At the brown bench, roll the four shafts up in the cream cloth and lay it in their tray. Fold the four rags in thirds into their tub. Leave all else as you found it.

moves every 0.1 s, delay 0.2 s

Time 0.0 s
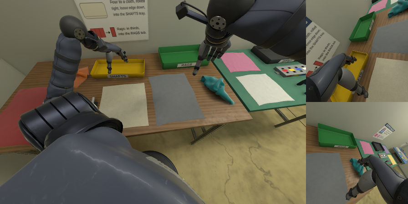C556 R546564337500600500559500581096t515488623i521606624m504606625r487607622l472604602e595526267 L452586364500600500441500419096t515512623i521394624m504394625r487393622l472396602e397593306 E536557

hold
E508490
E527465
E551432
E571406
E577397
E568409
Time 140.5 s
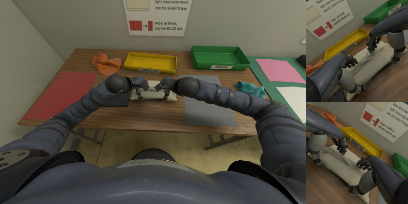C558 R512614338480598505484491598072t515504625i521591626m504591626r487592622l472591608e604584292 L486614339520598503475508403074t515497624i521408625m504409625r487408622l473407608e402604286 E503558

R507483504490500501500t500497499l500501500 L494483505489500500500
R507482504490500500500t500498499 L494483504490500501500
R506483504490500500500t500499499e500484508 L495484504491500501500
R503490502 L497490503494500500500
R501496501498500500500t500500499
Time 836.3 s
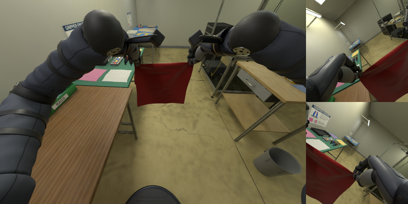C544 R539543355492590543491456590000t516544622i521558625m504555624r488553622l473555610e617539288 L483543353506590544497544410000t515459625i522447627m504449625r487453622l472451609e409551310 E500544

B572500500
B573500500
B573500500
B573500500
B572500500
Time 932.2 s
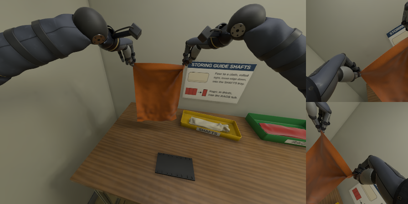C532 R537523372487588545458454578000t513545624i522552626m504549626r488547622l472549609e609533290 L476523372514587548486550414000t514456625i522450626m504453625r488453622l472451609e398520291 E500532

hold
hold
hold
hold
hold
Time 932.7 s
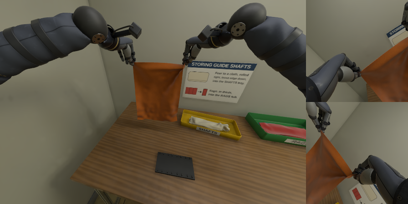C532 R537523372487588545458454578000t513545624i522552626m504549626r488547622l472549609e609533290 L476523372514587548486550414000t514456625i522450626m504453625r488453622l472451609e398520291 E500532

hold
hold
hold
hold
hold
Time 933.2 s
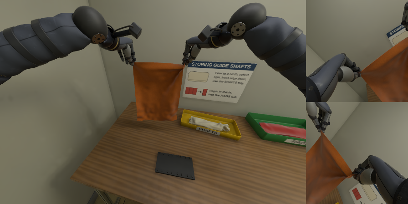C532 R537523372487588545458454578000t513545624i522552626m504549626r488547622l472549609e609533290 L476523372514587548486550414000t514456625i522450626m504453625r488453622l472451609e398520291 E500532

hold
hold
hold
hold
hold
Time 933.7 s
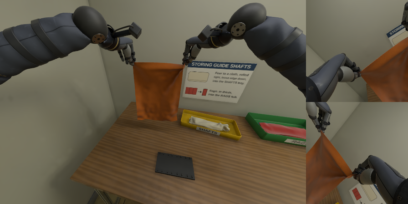C532 R537523372487588545458454578000t513545624i522552626m504549626r488547622l472549609e609533290 L476523372514587548486550414000t514456625i522450626m504453625r488453622l472451609e398520291 E500532

hold
hold
B500500496
B500500490
B501500483
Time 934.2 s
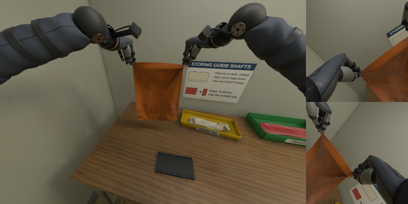C532 R537523372487588545458454578000t513545624i522552626m504549626r488547622l472549609e609533290 L476523372514587548486550414000t514456625i522450626m504453625r488453622l472451609e399520291 E500532

B501500477
R502500500 L502500501 B501500471
B501500465
B502500460
B502500455
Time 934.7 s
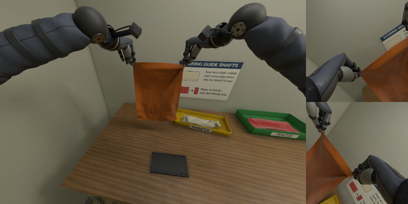C532 R537523372488588545458454578000t513545624i522552626m504549626r488547622l472549609e609533290 L477523372514587548486550414000t514456625i522450626m504453625r488453622l472451609e399520291 E500532

R501500500 B502500449
L501500499 B502500444
R502499499 B502500440
B502500436
L501499500 B503500432
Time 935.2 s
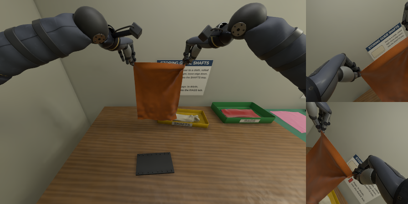C532 R538523372487588545458454578000t513545624i522552626m504549625r488547622l472549609e609533290 L477523372514587548486549414000t514456625i522450625m504453625r488453622l472451609e399520291 E500532

B503500428
R501500500 B503500424
B503500421
B503500419
B503500417
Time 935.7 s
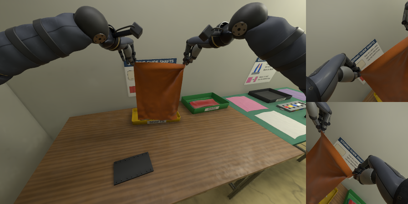C532 R538523372487588545458454578000t514545624i522552626m504549625r488547622l472549609e609533290 L477523372514587548486549414000t514456625i522451625m504453625r488453622l472451609e399520291 E500532

B503500415
B504500414
B504500413
B504500412
R501500499500501500500 B503500412
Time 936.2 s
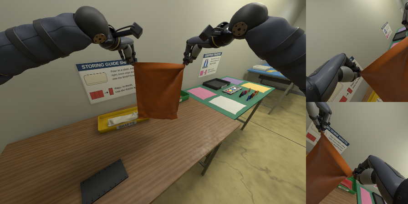C532 R538523372487588545458454578000t514545624i522553626m504549625r488547622l472549609e609533290 L477523372514587548486549414000t513456625i522451625m504452625r488453622l472451609e399520291 E500532

B503500413
B503500414
R500499499500500499500 B504500415
B504500417
B503500419
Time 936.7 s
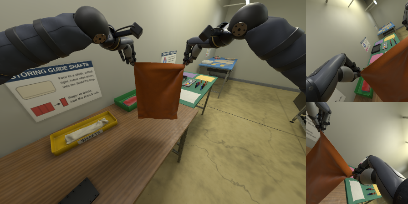C532 R538523372488589545458454579000t514545624i522553626m504549625r488547622l472549609e609533290 L477523372514587548486549414000t513456625i522451625m504452625r488453622l472451609e399520291 E500532

B503500421
R500499499 L500499498 B503500424
B503500428
R499500500 B503500432
B503500436
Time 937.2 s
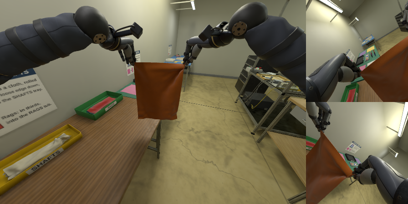C532 R538523372488589545458455579000t514545624i522553626m504549625r488547622l472549609e609533290 L477523372514587548486549414000t513456625i522451625m504452625r488453622l472451609e399520291 E500532

B502500441
L499499499 B502500446
R499499499 B502500451
B502500455
L498500500 B502500461
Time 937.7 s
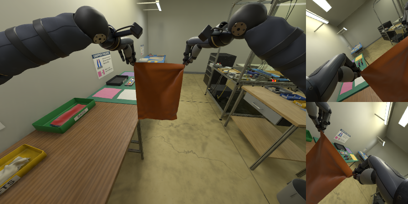C532 R538523372488589545458455579000t514545624i522553626m504549625r488547622l472549609e609533290 L477523372514587548486549414000t513456625i522451625m504452625r488453622l472451609e399520291 E500532

B502500467
B501500473
B501500478
R499500499 L499500499 B501500484
R498500500 L498500499 B500500490
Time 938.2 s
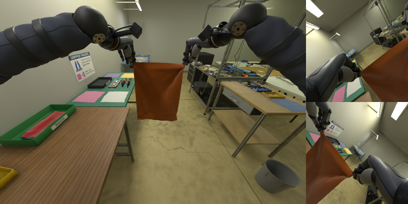C532 R538523372488589545458455579000t514545624i522553626m504549625r488547622l472549609e609533290 L477523372514587548486549414000t513456625i522451625m504452625r488453622l472451609e399520291 E500532

B500500497
B505500500
B512500501
B521500500
B529500500
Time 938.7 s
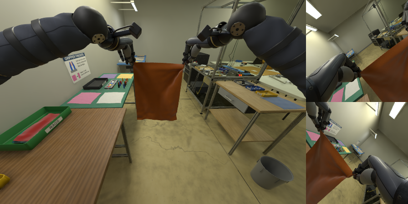C532 R537523372488588545458454579000t514545624i522553626m504549625r488547622l472549609e609533291 L476523372514587548486550414000t513456625i522451625m504452625r488453622l472451609e399520291 E500532

B536500499
B543500498
B550500498
B556500499
L500501503 B560500500
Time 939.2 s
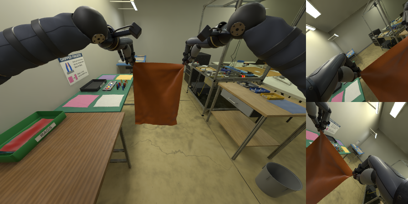C532 R537523372488589545458454579000t514545624i522553626m504549625r488547622l472549609e609533288 L476523372514587548486550414000t513456625i522451625m504452625r488453622l472451609e398520289 E500532

B564500500
B568500500
B571500500
B572500500
B571500500
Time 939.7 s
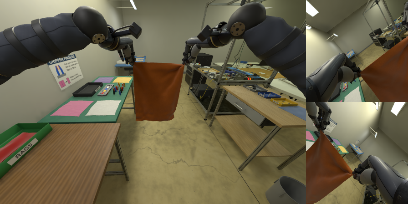C532 R537523372488589545458455579000t514545624i522553626m504549625r488547622l472549609e609533291 L476523372514587548486550414000t513456625i522451625m504452625r488453622l472451609e399520291 E500532

B570500500
B569500500
B567500500
B563500500
B558500500
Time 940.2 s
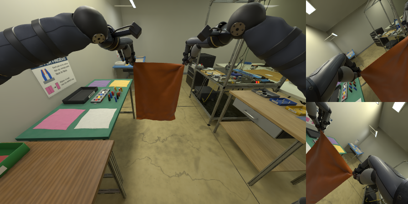C532 R537523372488589545458455579000t514545624i522553626m504549625r488547622l472549609e609533290 L476523372514587548486549414000t513456625i522451625m504452625r488453622l472451609e399520291 E500532

B553500500
B547500500
B540500500
B533500500
B525500500
